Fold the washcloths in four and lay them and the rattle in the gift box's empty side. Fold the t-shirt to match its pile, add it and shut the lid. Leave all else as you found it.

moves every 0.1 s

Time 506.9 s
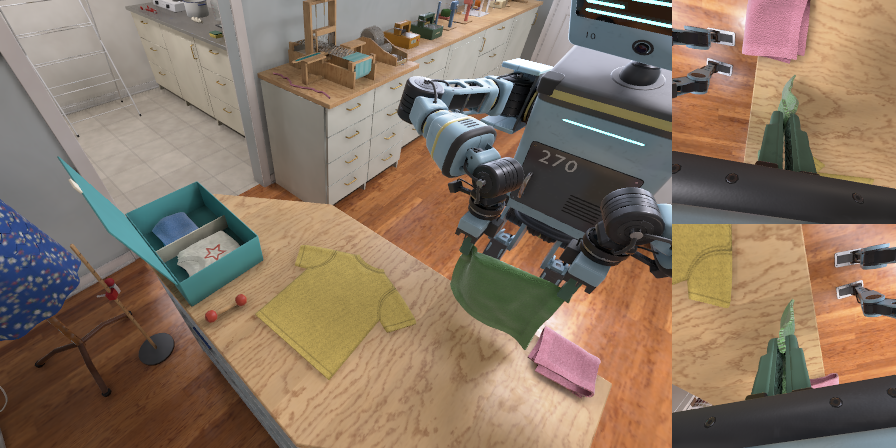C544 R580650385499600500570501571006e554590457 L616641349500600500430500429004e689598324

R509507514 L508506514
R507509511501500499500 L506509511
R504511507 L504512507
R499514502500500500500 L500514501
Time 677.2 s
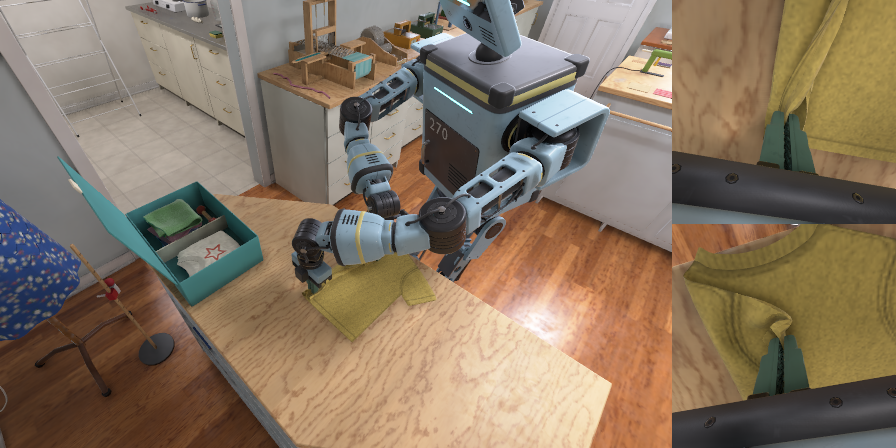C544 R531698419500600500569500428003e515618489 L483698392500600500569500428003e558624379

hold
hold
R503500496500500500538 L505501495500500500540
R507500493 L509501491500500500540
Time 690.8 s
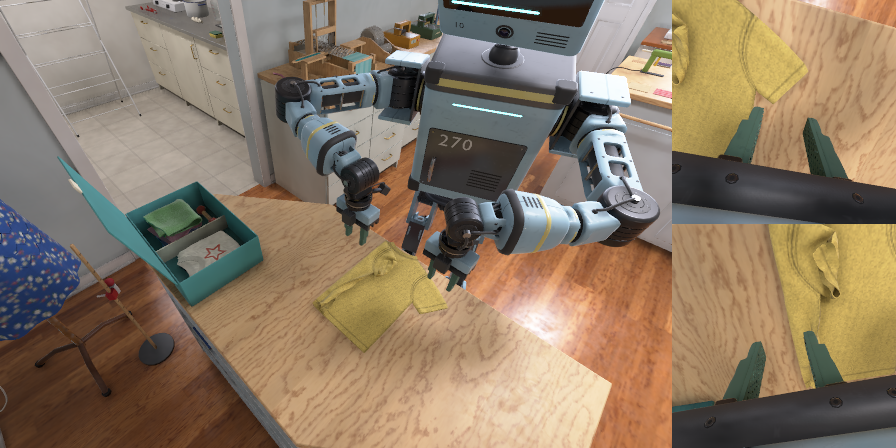C544 R514669413500600500571500430041e471597474 L565669376500600500572500430043e643612374

R498501481 L503503503
R498502470 L505505504
R497503462 L507505506
R496504459500499500500 L508506506
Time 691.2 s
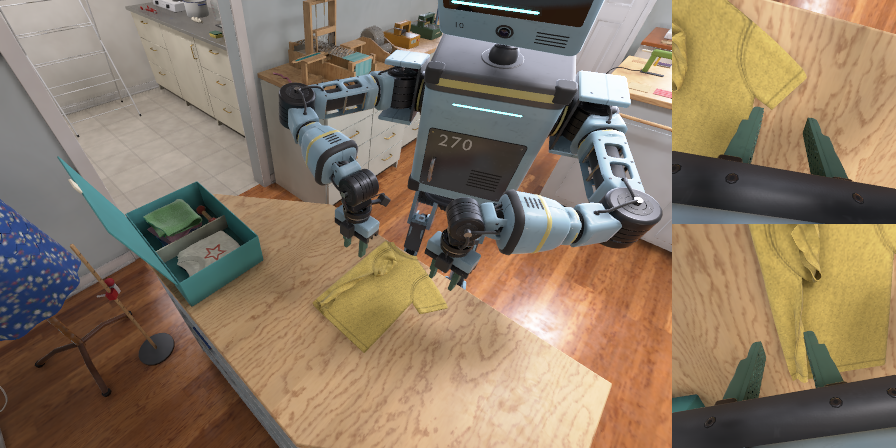C544 R513670400500600500571500430041e475598465 L567671378500600500571500430043e645613373

R496503460e517502471 L508506506
R496503459e519501471 L507506507
R497503459 L507505507
R504505460 L508505506
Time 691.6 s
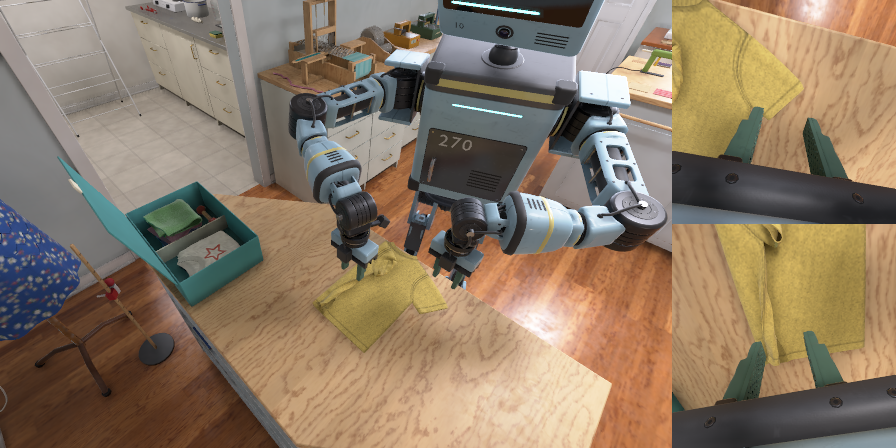C544 R511672382500600500572500430041e483600452 L570673381500600500572500430043e648614373

R512508463 L508506506
R517510465 L507506507
R518509465 L507505506
R515508472 L506504505
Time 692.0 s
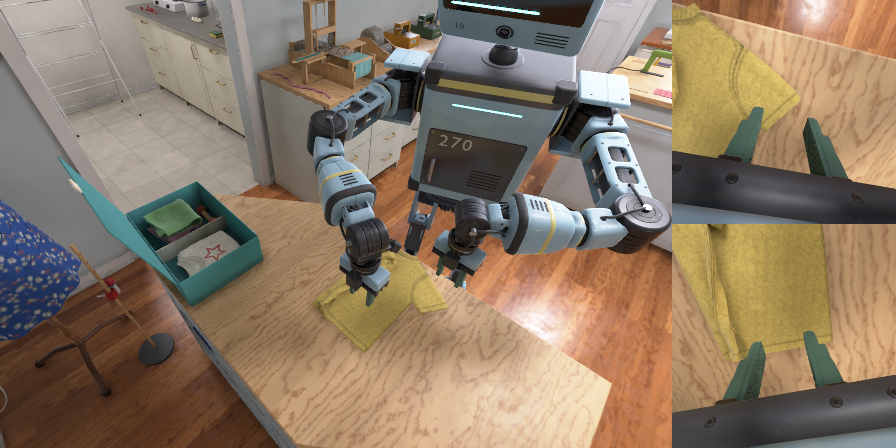C544 R517675366501600500572500430041e497605438 L574676384500600500572500430043e651616372

R511506481 L504503504
R505503490
L500501501
hold
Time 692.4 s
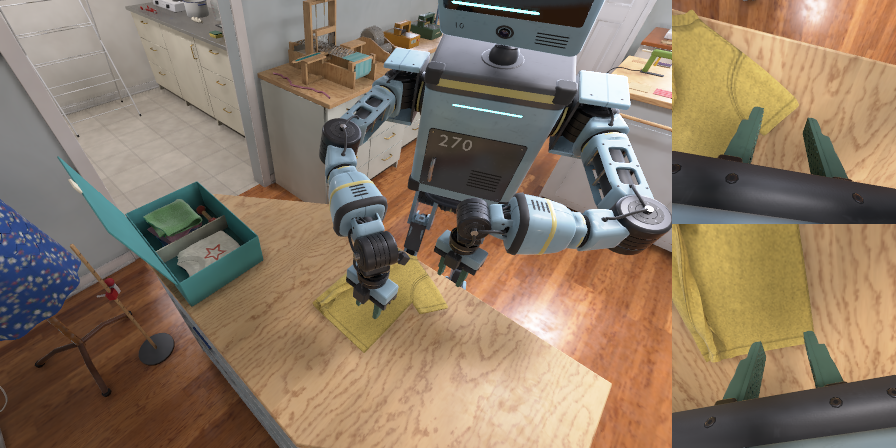C544 R520677360500600500572500430041e503607434 L575677385500600500572500430043e652617372

hold
R500505498500500500493 L499504499500500500493
R499510496 L497510498
R499515493 L496516498
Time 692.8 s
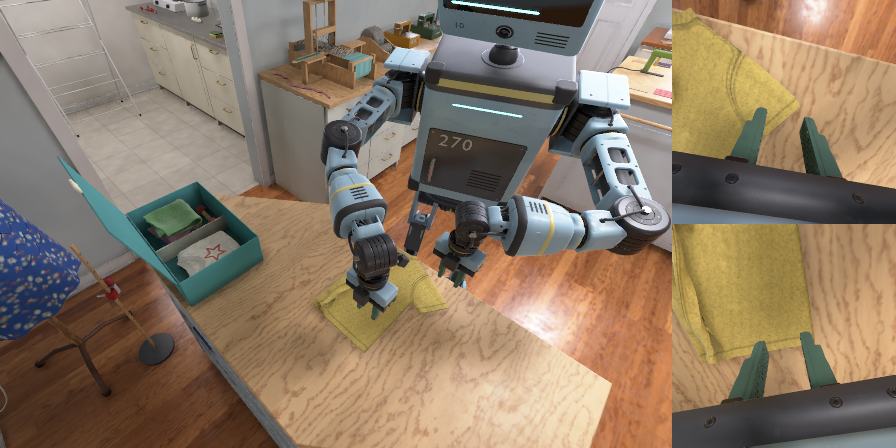C544 R519679360500600500572500430034e504608433 L574679384500600500572500430036e651618373

R498518491500501500500 L495519498500501500500
R499520490 L494521498
R498521490500501501500 L494521497499501500500
R498521490 L495521498e494507504
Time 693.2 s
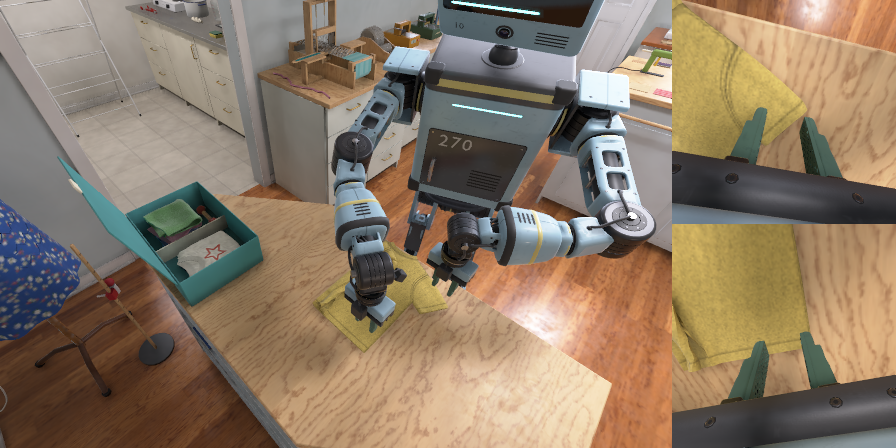C544 R519686356500600500571500429034e511615430 L572687384500600500571500430036e648623375

R498521491500501500500 L495521498500501500500e494507504
R499522495 L496521498e496509504
R500523498 L499522500e498511504
R499517499 L500517500e499508503
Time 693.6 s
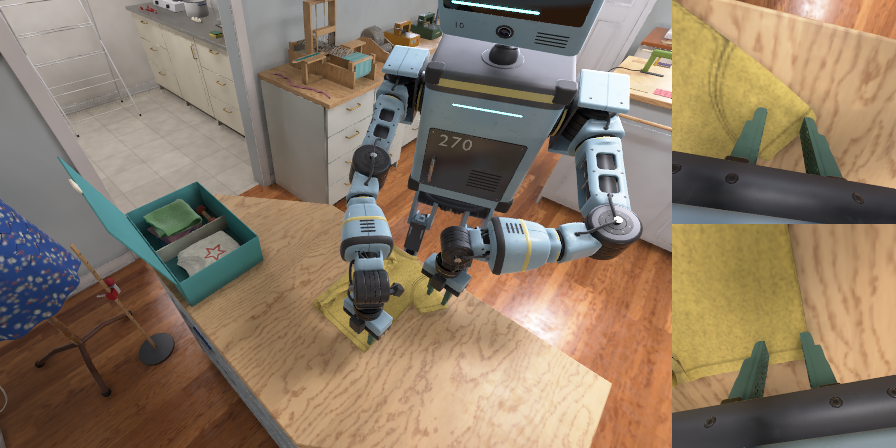C544 R518698353500600501570500429034e523622427 L570698383500600500570500429036e646627376

R500512499 L500512500
R500507500 L500506500
L500502500500500500497
hold
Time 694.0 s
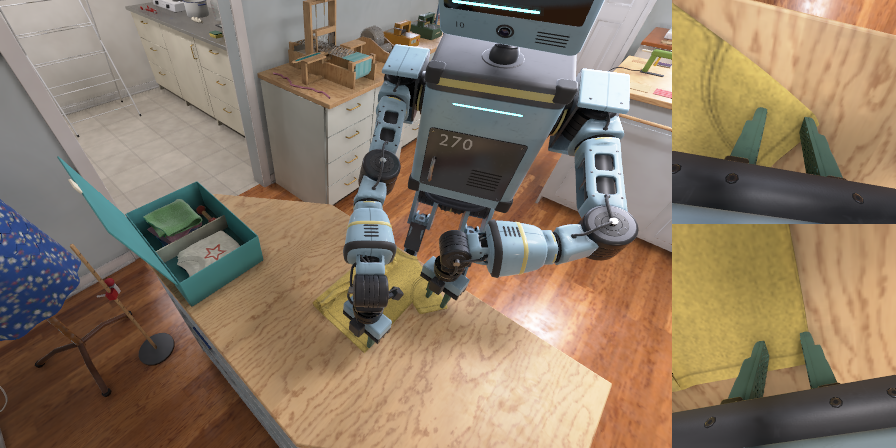C544 R518700353500600500570500429034e528624426 L570700383500600500570500429034e645628377

R500503500500500500500
L501502500500500500500
hold
hold
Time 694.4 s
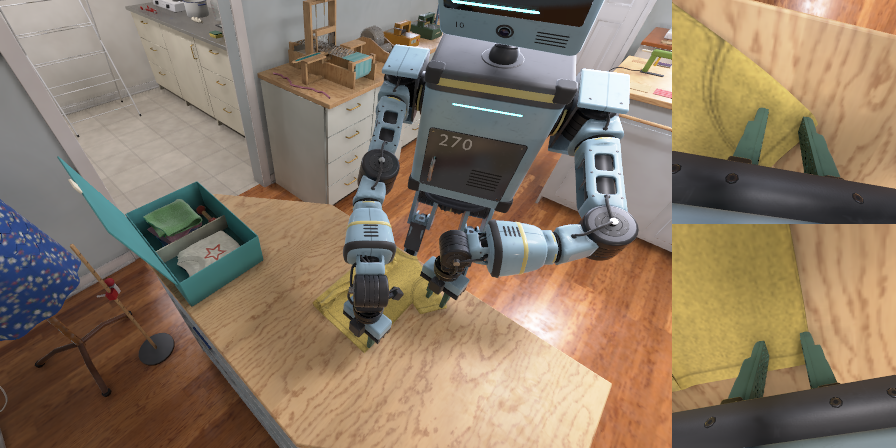C544 R518700353500600500570500429034e527624426 L570700383500600500570500429033e646628377

R500503500500500500497 L501502499500500500497
L501502499500500500508
R500503500500500500497 L500502500500500499497
hold
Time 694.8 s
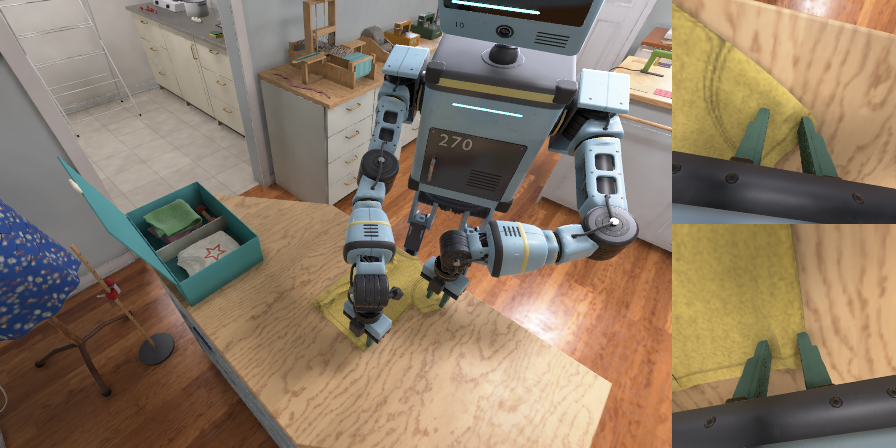C544 R518700353500600500570500429029e527624426 L570700383500600500570500429029e646628377

R499503500500500500497
L501502499500500500497
R500503500500500500497
L501502499500500500497
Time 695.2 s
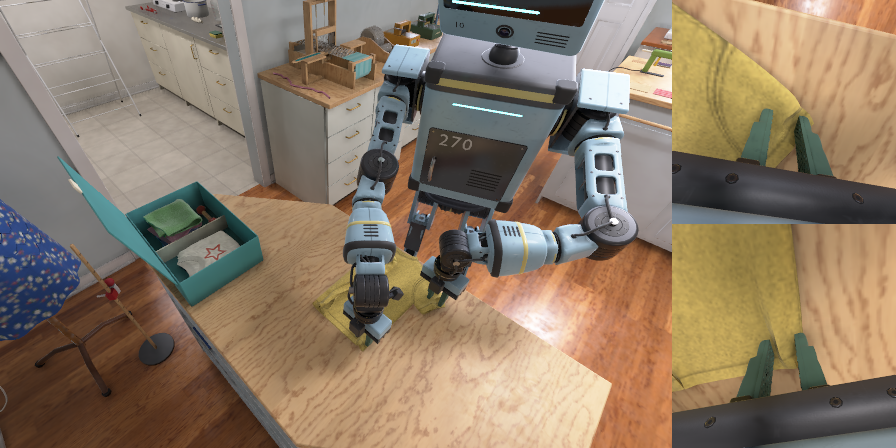C544 R518700353500600500570500429024e526623426 L570700383500600500570500428025e646628377

R500503500500500499497
L501502499501500499497
R500503500500500500497
L501502500500500500497
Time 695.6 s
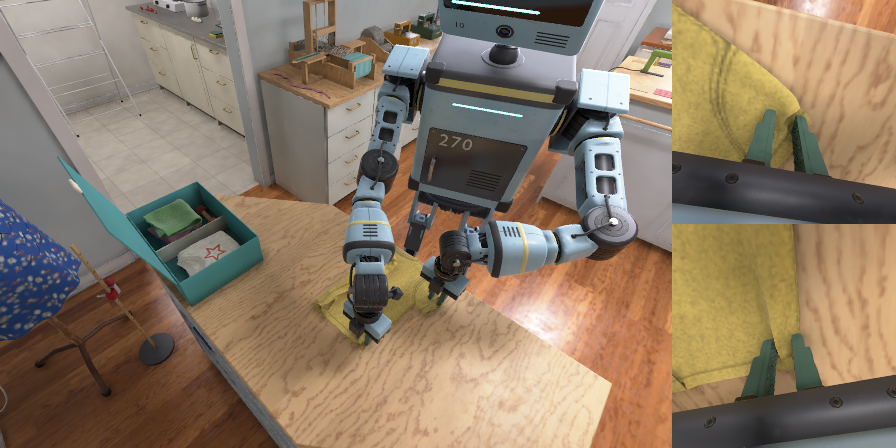C544 R518700353500600500570500429018e526623426 L570700383500600500570500428019e645628377

R500503500500500500497
L501502499500500500497
R500503500500500500497
L501502500500500499497
